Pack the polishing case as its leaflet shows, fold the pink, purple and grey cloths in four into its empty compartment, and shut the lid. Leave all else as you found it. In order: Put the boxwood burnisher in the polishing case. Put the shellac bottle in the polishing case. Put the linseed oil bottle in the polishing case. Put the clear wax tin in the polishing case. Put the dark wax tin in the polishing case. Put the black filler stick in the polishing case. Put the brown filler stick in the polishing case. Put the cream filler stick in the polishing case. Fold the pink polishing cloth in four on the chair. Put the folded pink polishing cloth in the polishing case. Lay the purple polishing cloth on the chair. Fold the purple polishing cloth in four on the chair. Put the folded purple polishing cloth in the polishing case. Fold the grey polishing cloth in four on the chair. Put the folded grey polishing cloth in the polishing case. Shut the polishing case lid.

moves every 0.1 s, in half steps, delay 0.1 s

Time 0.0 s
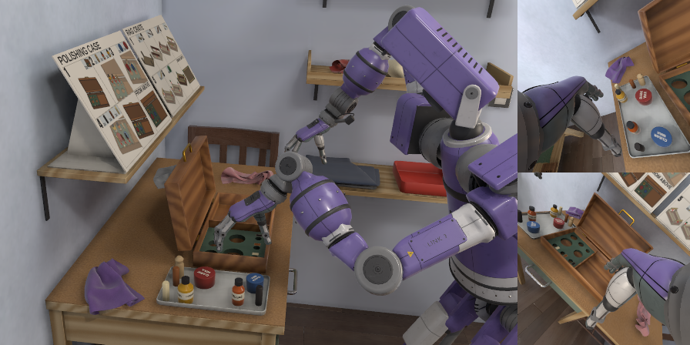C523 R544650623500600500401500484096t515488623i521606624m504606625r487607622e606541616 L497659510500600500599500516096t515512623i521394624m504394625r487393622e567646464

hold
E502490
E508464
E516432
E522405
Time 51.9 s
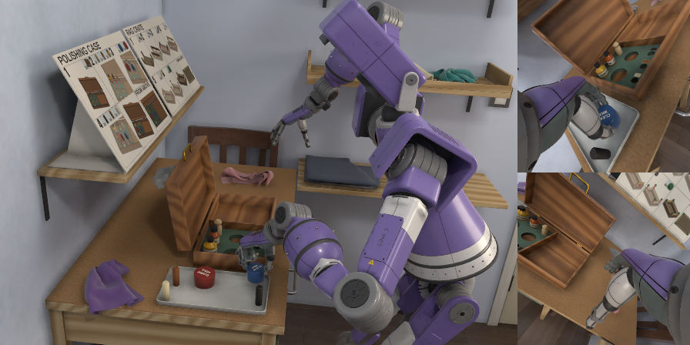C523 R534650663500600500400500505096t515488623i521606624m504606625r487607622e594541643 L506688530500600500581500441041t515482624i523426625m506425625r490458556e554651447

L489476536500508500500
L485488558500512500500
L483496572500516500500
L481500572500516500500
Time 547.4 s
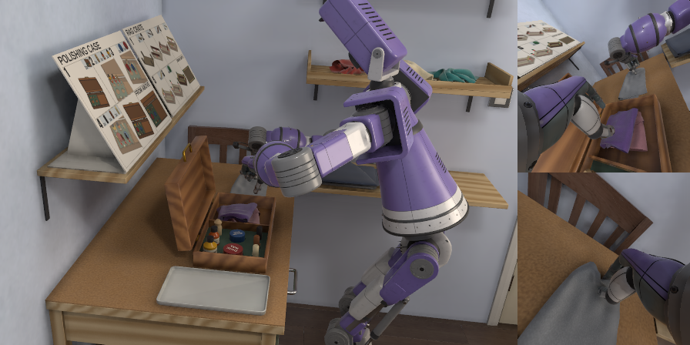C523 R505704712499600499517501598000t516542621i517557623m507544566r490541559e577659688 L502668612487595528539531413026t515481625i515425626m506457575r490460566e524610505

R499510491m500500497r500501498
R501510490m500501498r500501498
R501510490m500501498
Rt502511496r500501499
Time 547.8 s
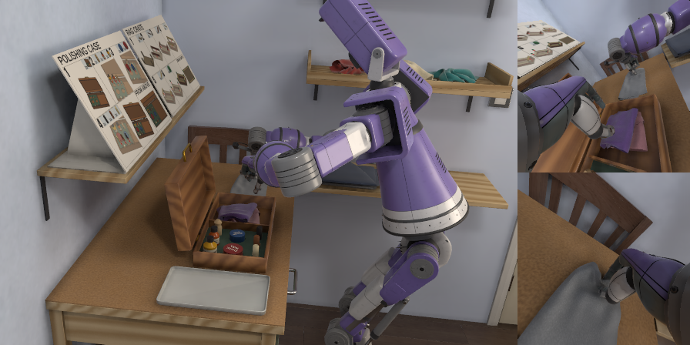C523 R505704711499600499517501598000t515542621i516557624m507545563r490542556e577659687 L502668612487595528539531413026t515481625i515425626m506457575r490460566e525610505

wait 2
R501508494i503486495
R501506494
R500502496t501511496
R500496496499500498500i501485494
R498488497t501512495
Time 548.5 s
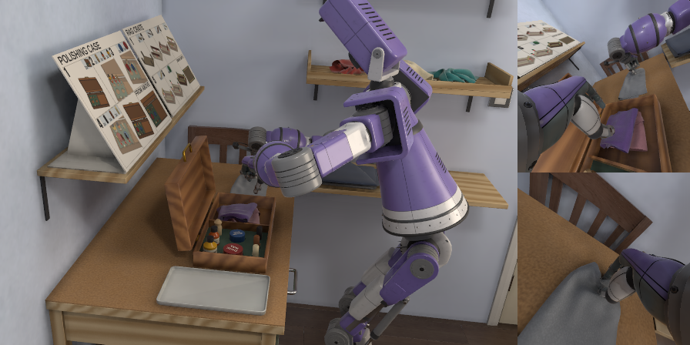C523 R505704710500600499517501598000t516542622i517556624m507545563r490543556e576659687 L502668612487595528539531413026t515481625i515425626m506457575r490460566e525610505

R499482498502500499500
R500478500
R501476497504498500500
R500476493504496500500
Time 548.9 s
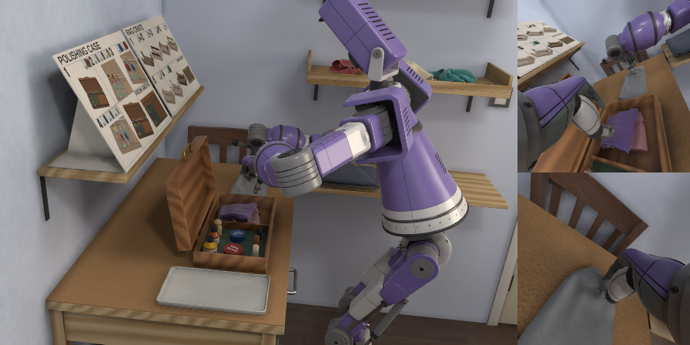C523 R505699710500600501517499599000t515542622i516556624m507545563r490543556e576659688 L502668612487595528539531413026t515481625i515425626m506457575r490460566e525610505

R499478491503496498500
R499478494503496498500
R499482494
R501490497
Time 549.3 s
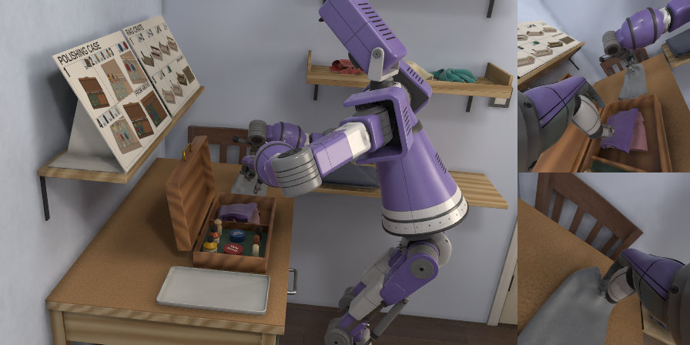C523 R504694709501600503514497599000t515542622i516556624m507545563r490543556e575658688 L502668612487595528539531413026t515481625i515425626m506457575r490460566e525610505

R500496500
R500498500
hold
hold
hold
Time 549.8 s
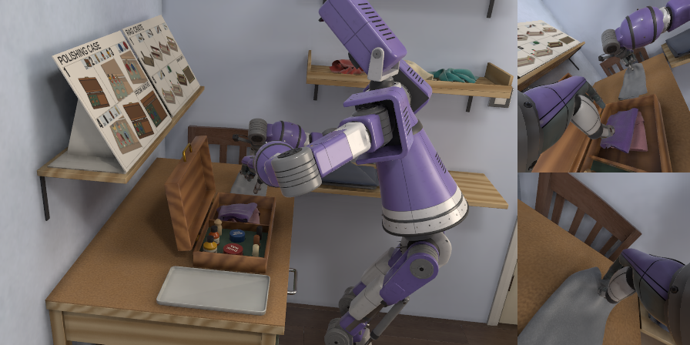C523 R504694708501600503514497599000t515542622i516556624m507545563r490543556e575658688 L502668612487595528539531413026t515481625i515425626m506457575r490460566e525610505

R499496498503496501500
R498488497504494500500
R497478492507490500500
R498468489509484499500
R497464488509482499500
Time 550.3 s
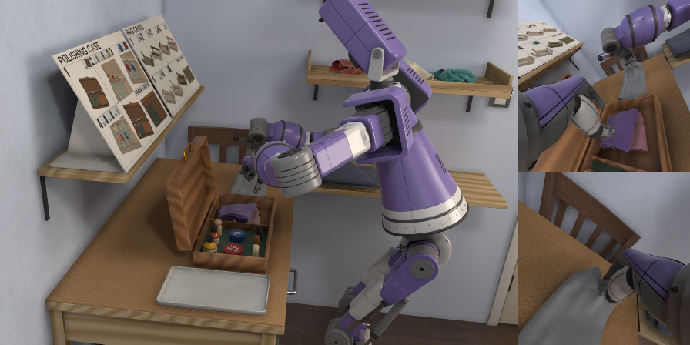C523 R504690707500600507508493599000t515542622i516556624m507545563r490543556e576658689 L502668612487595528539531413026t515481625i515425626m506457575r490460566e525610505

R497462488510482501500
R497464488510482501500
R498466489509484499500e502500503
R497476492506488499500e501506494
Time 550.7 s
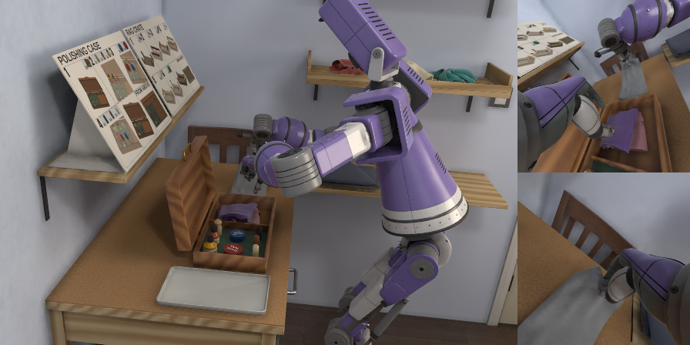C523 R503682705499599515494485599000t515542622i516556624m507545563r490543556e577657691 L502668612487595528539531413026t515481625i515425626m506457575r490460566e525610505

R499484494504492500500e500506493
hold
hold
hold
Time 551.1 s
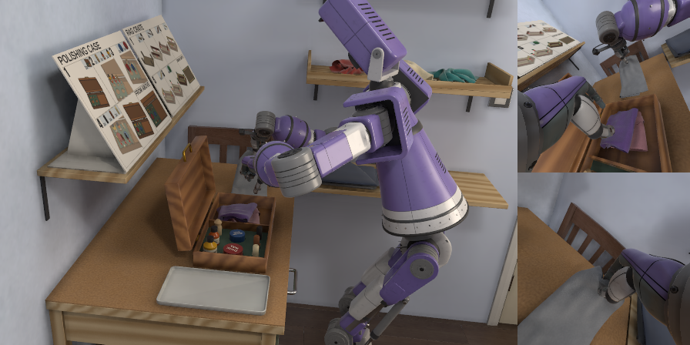C523 R503679704498598518489482598000t515542622i516556624m507545563r490543556e577658690 L502668612487595528539531413026t515481625i515425626m506457575r490460566e525610505

hold
hold
R497494499501496502500 L500500493
R496488498504492502500 L498498485497502499500
R496480493507486503500 L497494473
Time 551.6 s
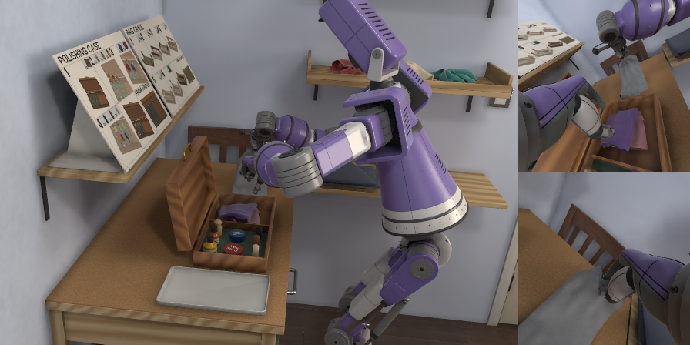C523 R503678704497598519487481597000t516542622i516556624m507545563r490543556e577658691 L501667611488595528539530413026t515481625i515425626m506457575r490460566e526610504

R494472490509480504500 L497494464
R491468489511476503500 L497494457499500498500
R491468489511474503500 L497492457496500498500
R491468489510474505500 L496494455
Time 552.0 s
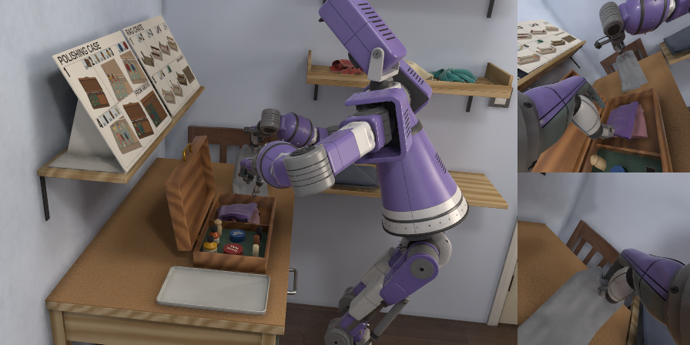C523 R501671702491596525471473592000t516542622i516556624m507545563r490543556e578656694 L501666602488596526539529412026t515481625i515425626m506457575r490460566e533606498

R492466491510474505500 L496494455497502499500
R492466491511474503500 L496492455497502499500
R493468488509476504500 L496492455496502498500
R490466485509476506500 L496494455
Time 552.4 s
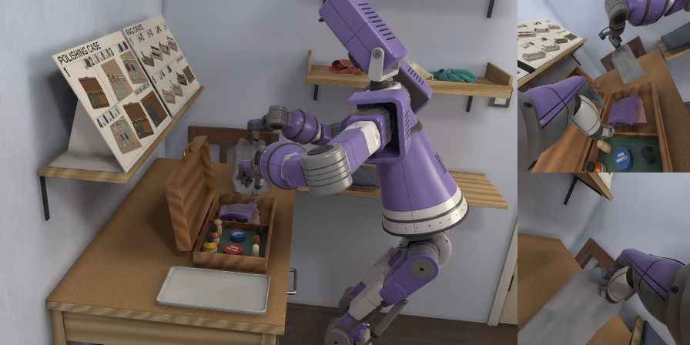C523 R498664700483594531455465582000t516542622i516556624m507545563r490543556e581654698 L499664592489596524538526411026t515481625i515425626m506457575r490460566e541603493

R488464481510474508500e507486522 L496494455497500499500
R489460479510474508500 L496494455496500498500
R490458476508474509500 L496492455496502498500
R490458473508474509500 L496492455e535498485
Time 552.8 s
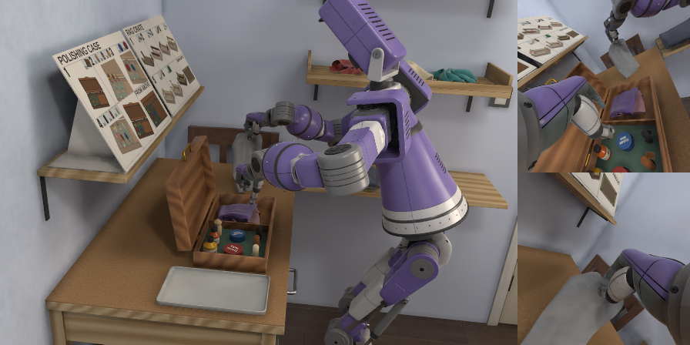C523 R495655695471590533442456569000t516542622i516556624m507545563r490543556e582652702 L498663582491597522538524411026t515481625i515425626m506457575r490460566e549601490

R490460473508474509500 L497494454497502499500t500499500i500501500
R489460474508476509500 L496492455497500499500
R489460474508476509500 L496494455496500498500
R489460474508474509500 L496494455
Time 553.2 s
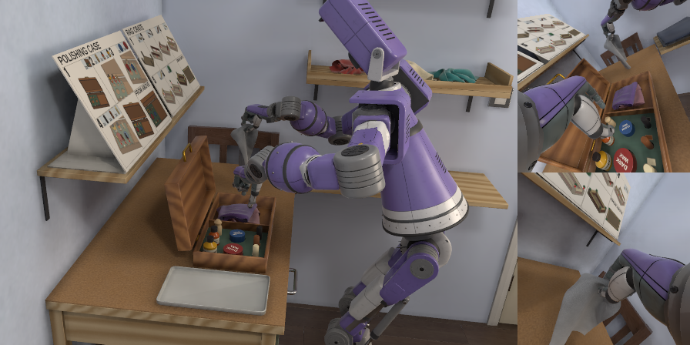C523 R493646689459586532434448554000t516542622i516556624m507545563r490543556e582649704 L498661572491598520537522410024t515481625i515426626m506457575r490460566e557601487

R491462478507476507500 L496494460497502499500
R494472483504484507500 L498494471
R495482489503488505500 L497496480
R497492495 L496498490499500498500
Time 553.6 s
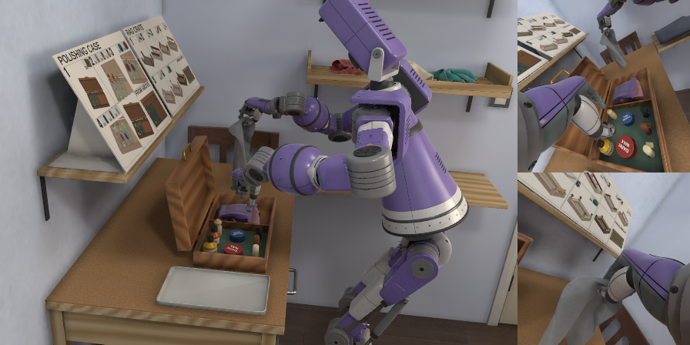C523 R491639685451582530430443543000t516542622i516556624m507545563r490543556e583647706 L497660565492598520537521409024t515480625i515426626m506457575r490460566e561600486

L499500498
hold
hold
hold
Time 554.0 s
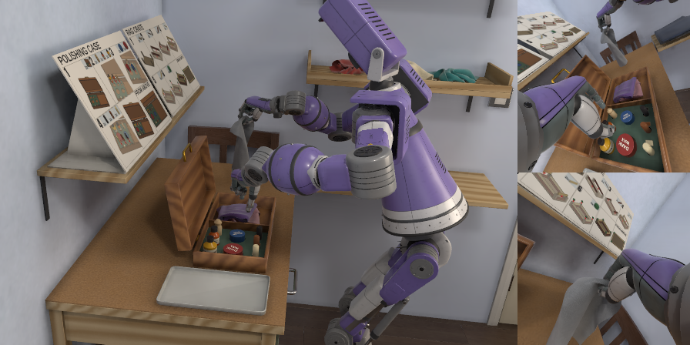C523 R490639685451582530430443542000t516542622i516556624m507545563r490543556e583647706 L497660565492598519537521409024t515480625i515426626m506457575r490460566e561600486

hold
hold
hold
hold
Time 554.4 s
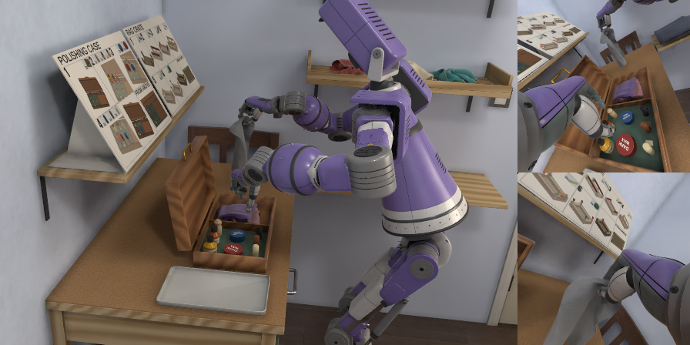C523 R490639685451582530430443542000t516542622i516556624m507545563r490543556e583647706 L497660565492598519537521409024t515480625i515426626m506457575r490460566e561600486

hold
hold
hold
hold
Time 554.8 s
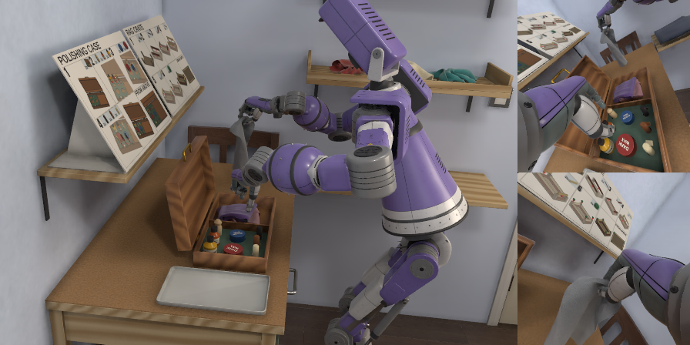C523 R490639685451582530430443542000t516542622i516556624m507545563r490543556e583647706 L497660565492598519537521409024t515480625i515426626m506457575r490460566e561600486

hold
hold
hold
hold
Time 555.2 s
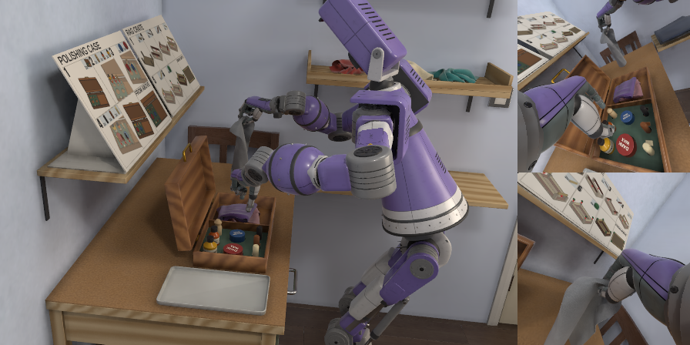C523 R490639685451582530430443542000t516542622i516556624m507545563r490543556e583647706 L497660565492598519537521409024t515480625i515426626m506457575r490460566e561600486

hold
hold
hold
hold
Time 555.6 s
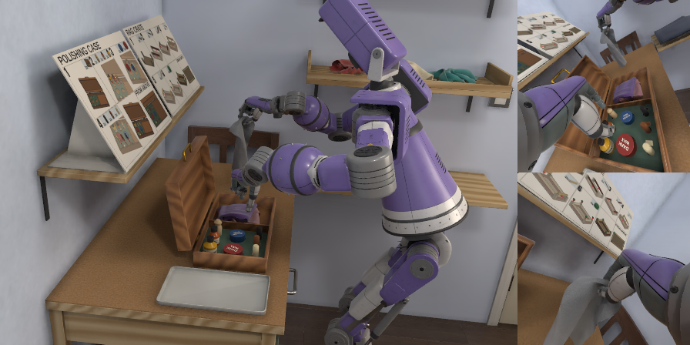C523 R490639685451582530430443542000t516542622i516556624m507545563r490543556e583647706 L497660565492598519537521409024t515480625i515426626m506457575r490460566e561600486

hold
hold
hold
hold
